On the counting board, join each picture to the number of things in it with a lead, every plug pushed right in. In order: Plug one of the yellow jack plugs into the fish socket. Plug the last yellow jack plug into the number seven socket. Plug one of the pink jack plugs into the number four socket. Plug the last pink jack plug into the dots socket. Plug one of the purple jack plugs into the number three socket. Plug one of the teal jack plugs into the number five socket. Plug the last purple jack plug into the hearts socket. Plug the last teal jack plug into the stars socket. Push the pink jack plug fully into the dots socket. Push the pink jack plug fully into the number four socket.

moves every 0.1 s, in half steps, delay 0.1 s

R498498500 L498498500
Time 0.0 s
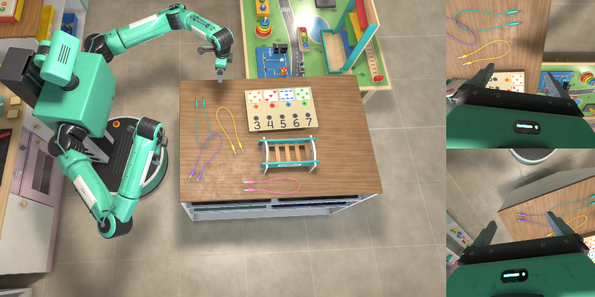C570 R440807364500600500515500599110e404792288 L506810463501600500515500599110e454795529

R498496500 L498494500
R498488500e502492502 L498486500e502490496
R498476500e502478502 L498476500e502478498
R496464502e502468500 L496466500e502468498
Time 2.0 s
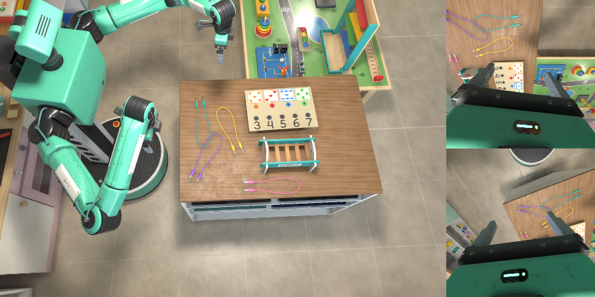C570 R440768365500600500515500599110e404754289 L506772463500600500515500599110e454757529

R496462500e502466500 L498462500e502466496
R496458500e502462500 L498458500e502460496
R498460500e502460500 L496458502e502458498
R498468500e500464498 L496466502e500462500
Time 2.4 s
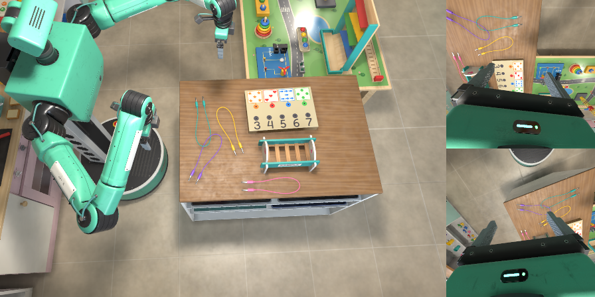C570 R440759364500600500515500599110e404746289 L506763463500600500515500599110e454748529

R498478502e500476500 L498478500e502474500
R498488500 L498490500
R498496500
hold
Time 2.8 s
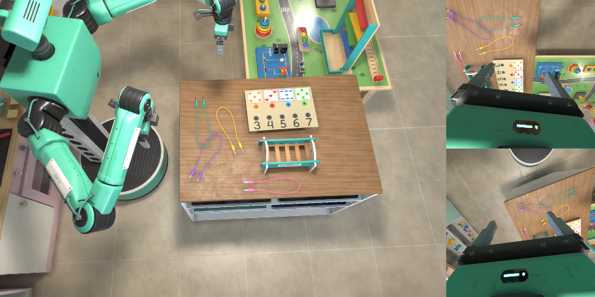C570 R440757364500600500515500599110e404742288 L506761463500600500515500599110e454745529

hold
hold
B501499498
B504497491
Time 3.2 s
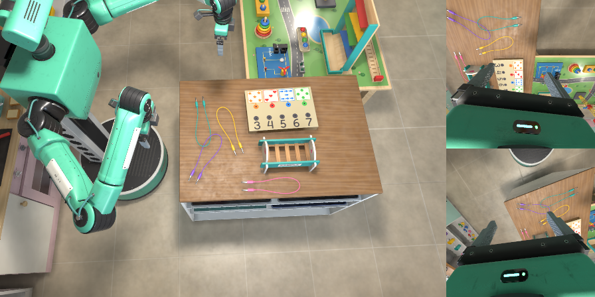C570 R440757364500600500515500599110e404742288 L506761463500600500515500599110e454745529

B509492479
B515487466
B520483455
B524479445
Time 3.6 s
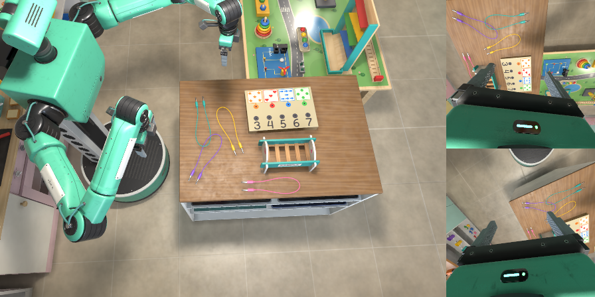C570 R438757349500600500524500597110e395742276 L514761441500600500525500597110e468745511

B527475436
B529473430
B531472426
B532470424
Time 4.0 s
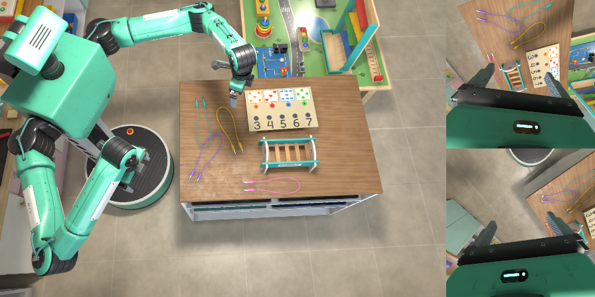C570 R429757316500600500543500590110e372742254 L522761390500600500544500590110e491745469

B532470424
B531471426
B529473430
B526476437
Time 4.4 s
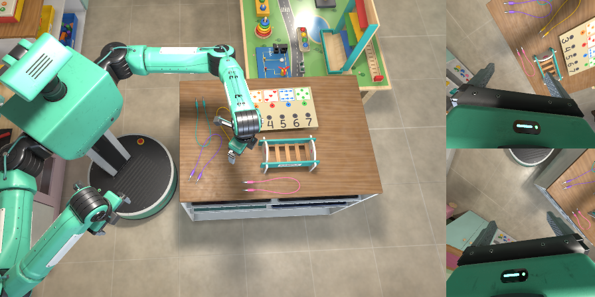C570 R412757282500600500562500578110e342742235 L519761334500600500563500578110e506745419

B523480446
B519484456
B514488467
B509493480
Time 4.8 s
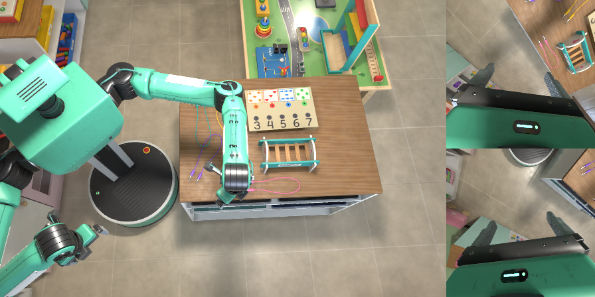C570 R398757264500600501572499569110e322742227 L510761301501600500573499569110e510745387

hold
hold
hold
hold
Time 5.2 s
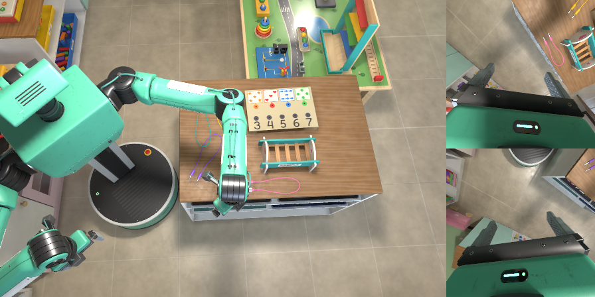C570 R397756264500600500573500568110e321742227 L510760299500600500574500568110e510745384

R497500497
hold
hold
hold
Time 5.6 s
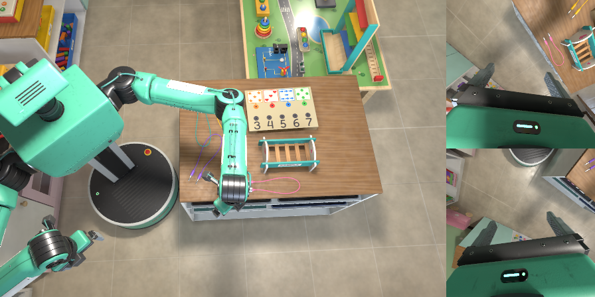C570 R396757263500600500573500568110e321742227 L510761298500600500574500568110e510745383

L499498504
E509500
E533501
E566502
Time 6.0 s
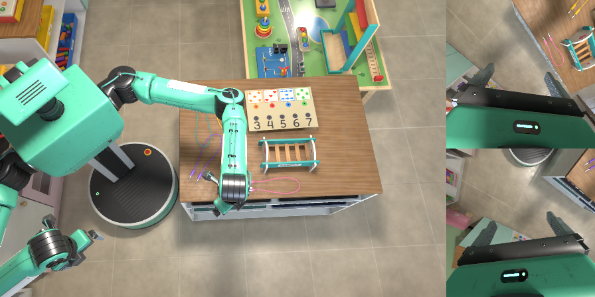C570 R397757263500600500573500568110e321742227 L510761299500600500574500568110e510745383

E599503
E622504
E632504
E626504
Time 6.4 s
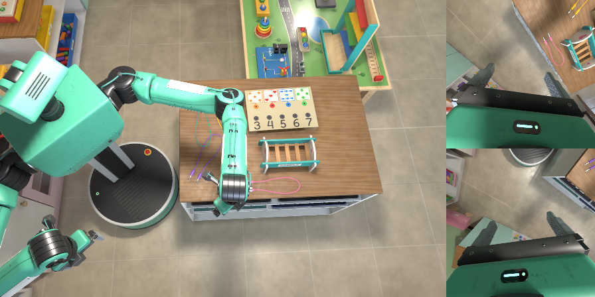C570 R397757263500600500573500568110e321742227 L510761299500600500574500568110e510745383

E607503
E574502
hold
hold
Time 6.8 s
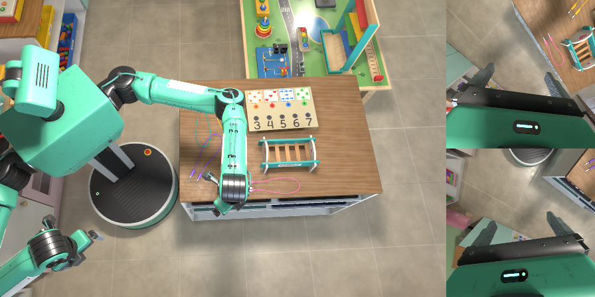C570 R397757263500600500573500568110e321742227 L510761299500600500574500568110e510745383

hold
hold
hold
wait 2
L501500520497498504460e505496519
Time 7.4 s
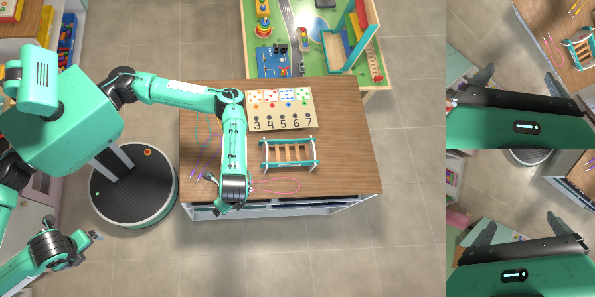C570 R397757263500600500573500568110e321742227 L510761299500600500574500568110e510745383

L506506541493492507460e514492559
L516522575486484516460e521490608
L520540598480474525460e520506646
L521558610479466533470e510534655
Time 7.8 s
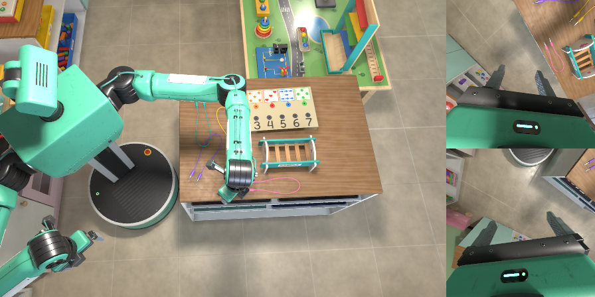C570 R396757263500600500573500568110e321742227 L513766312490599490565514575045e514744406

L519568608479460537500e498558653
L518578600480454540500
L519580596482450540500
L517586595486448542500
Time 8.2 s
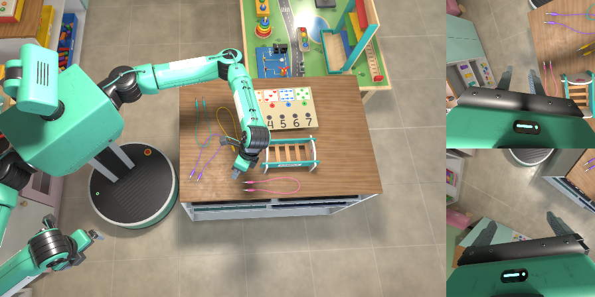C570 R397757264500600500573500568110e321742227 L517783334470590468529540587036e510756439

L515586593490444543500
L516590589492440541500
L516592585494436542500
L514594585498432542500
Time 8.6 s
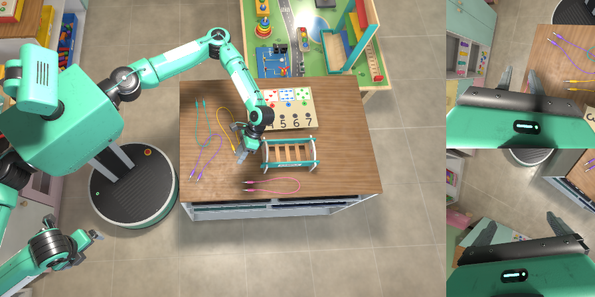C570 R397756264500600500573500568110e321742227 L521802353463576446475548584036e498758466

L514596583502430541500
L517598581505426539500
L517602581509424538500
L515604581511422536500
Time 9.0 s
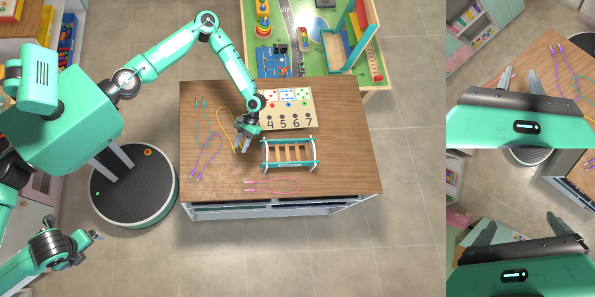C570 R397757264500600500573500568110e321742227 L525824371476568430423530556036e487752479

L515604577512422532500e476488527
L514606573516420529500
L514606569519420525500
L510598556518432517500
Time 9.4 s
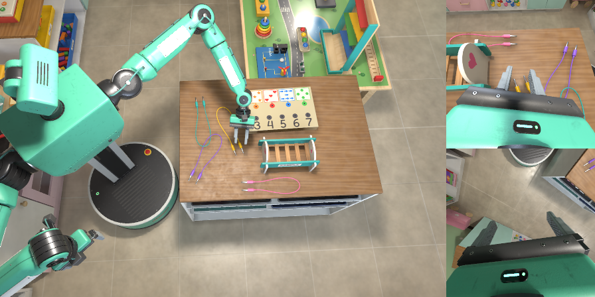C570 R397756264500600500573500568110e321742227 L528848387502572431400505502036e483749483

L506586541517444510500
L503566525511460508500
L500544512506478503500
L499522506504490501500
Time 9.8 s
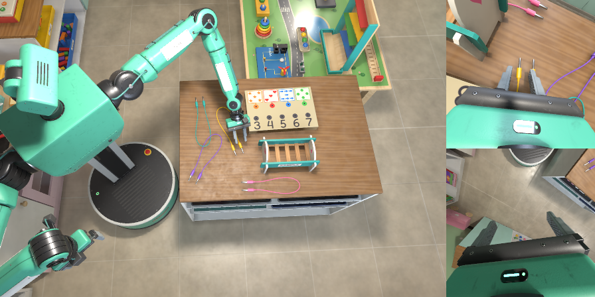C570 R397757263500600500573500568110e321742227 L529863393517578440404500472036e486752480

L497508504
hold
hold
hold
hold
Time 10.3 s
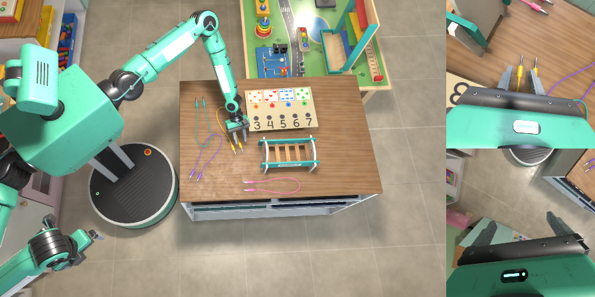C570 R397757264500600500573500568110e321742227 L529865393518579441404500471036e487752479

hold
L498494502
hold
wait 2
L496512497500498500492
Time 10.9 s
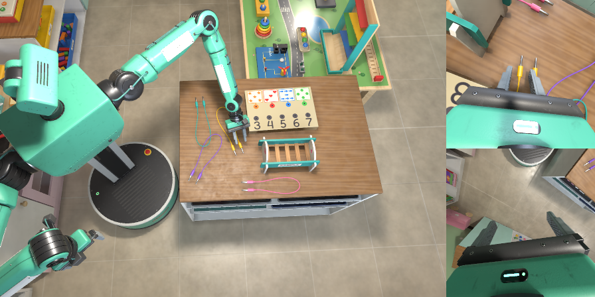C570 R397757264500600500573500568110e321742227 L529864394518579441404500471036e487752480

L497524493
L497532493500496500500
L496532497
L498526500500498498500
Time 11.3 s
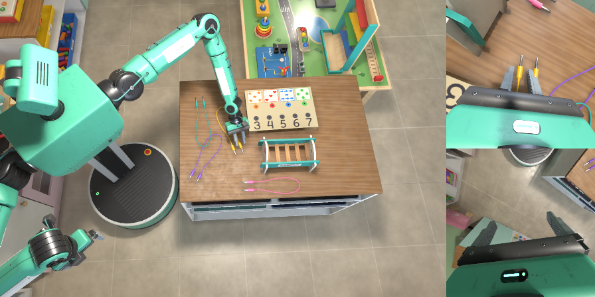C570 R397757264500600500573500568110e321742227 L529870392519579442405500469028e489756477

L498516502
hold
L498500502
hold
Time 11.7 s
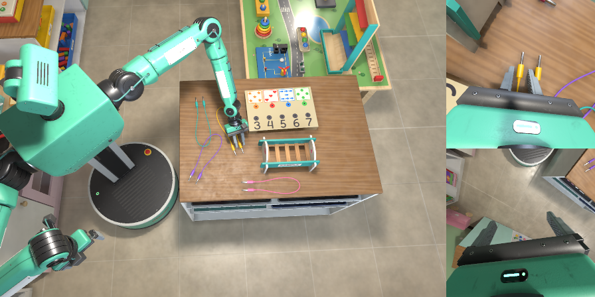C570 R397757264500600500573500568110e321742227 L529873392520579442405500468028e490758476

L498498502500500500472
hold
hold
hold
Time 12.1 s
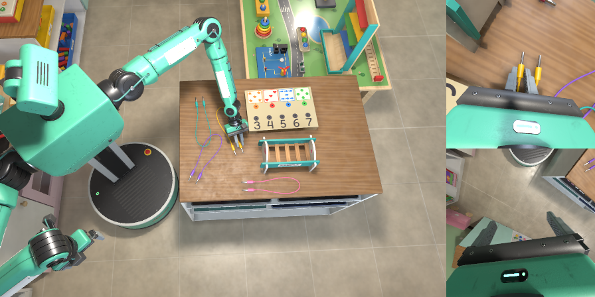C570 R397757264500600500573500568110e321742227 L529873392520579442405500468012e490758476

hold
hold
L500486500
L500472500
L498450502
